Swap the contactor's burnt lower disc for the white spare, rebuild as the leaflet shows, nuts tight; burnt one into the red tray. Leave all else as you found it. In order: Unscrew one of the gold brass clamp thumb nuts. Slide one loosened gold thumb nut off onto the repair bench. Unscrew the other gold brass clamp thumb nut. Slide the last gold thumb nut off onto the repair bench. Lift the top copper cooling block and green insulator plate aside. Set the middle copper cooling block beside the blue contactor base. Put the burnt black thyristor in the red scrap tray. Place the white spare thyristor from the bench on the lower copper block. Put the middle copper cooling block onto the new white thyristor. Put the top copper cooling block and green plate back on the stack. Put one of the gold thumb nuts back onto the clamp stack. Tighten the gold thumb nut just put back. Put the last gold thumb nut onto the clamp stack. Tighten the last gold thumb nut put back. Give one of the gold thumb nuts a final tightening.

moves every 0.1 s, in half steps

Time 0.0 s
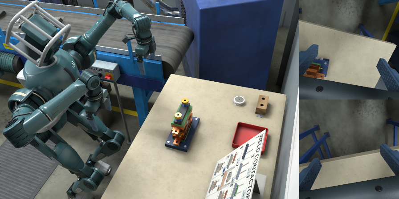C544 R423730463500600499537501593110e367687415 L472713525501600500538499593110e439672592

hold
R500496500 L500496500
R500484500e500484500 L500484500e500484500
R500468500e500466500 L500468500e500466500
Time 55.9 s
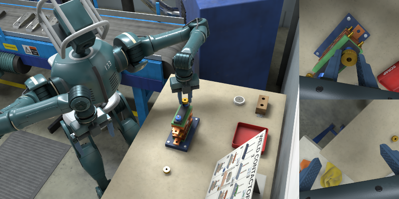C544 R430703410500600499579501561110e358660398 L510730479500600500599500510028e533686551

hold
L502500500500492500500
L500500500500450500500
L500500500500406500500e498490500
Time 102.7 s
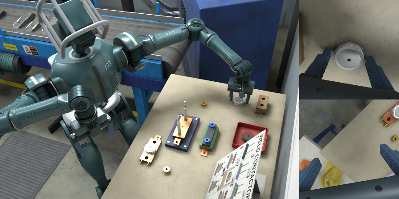C544 R430703410500600499579501561110e358660398 L577767512505599510408500539064e529695565

hold
hold
L500500500500500500460
L500500500500500500460
L500500500500500500460
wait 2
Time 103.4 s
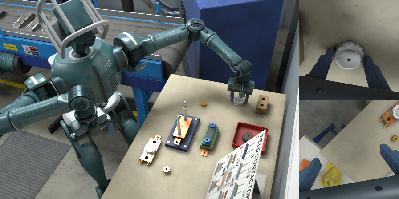C544 R430703410500600499579501561110e358660398 L577767512505599510408500539051e529695565

L500500500500500500460
L500500500500500500460
L500500500500500500490
L500498500500500500490
L500490500500502500490
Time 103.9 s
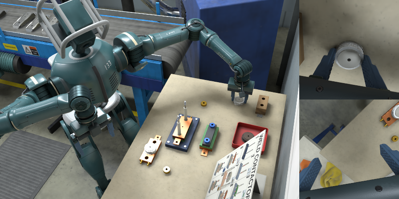C544 R431703410500600499579501561110e358660398 L577767512504599511408500539048e529695565

L498476498
L492456494498500500500
L482440490
L464432477
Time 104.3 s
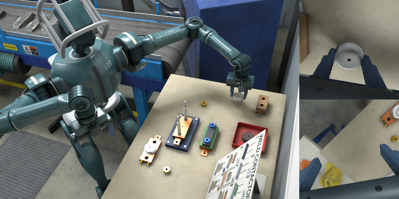C544 R431703410500600499579501561110e358660398 L574757510505599509408501540048e529694567

L447430467e496484504
L433432461e498480500
L427438459
L423444455
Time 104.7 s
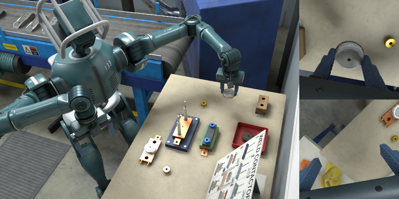C544 R430703410500600499579501561110e358660398 L560742502505599510408501540048e528691567

L421448453
L419452453
L419454451
L417454451
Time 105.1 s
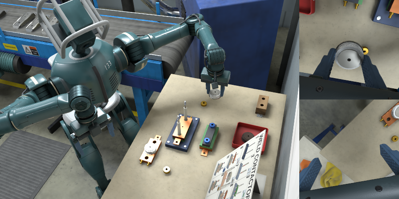C544 R431703410500600499579501561110e358660398 L542732491505599510408501540048e530687562

L417458451
L415460451e507464450
L415462451e503456442
L413464449500500500500
